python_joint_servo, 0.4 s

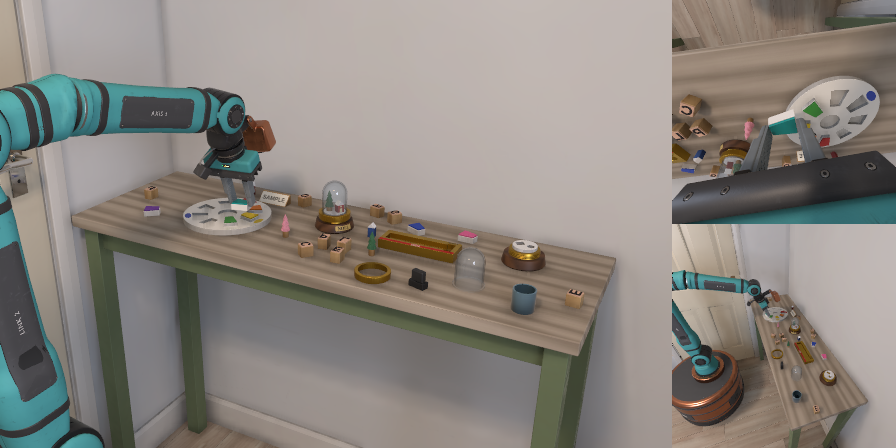R joints 11 -11 113 4 58 -13, 605 -93 97, 34 0 -94, 0 100 -1, 35. Camera -723 -836 662, 86 34 -38, 37 -93 1
arm.servo_j([0.193, -0.193, 1.980, 0.072, 1.014, -0.224])
arm.gripper.move(0.035)

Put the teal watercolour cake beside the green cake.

arm.servo_j([0.175, -0.133, 1.932, 0.302, 1.139, -0.989])
arm.gripper.move(0.029)
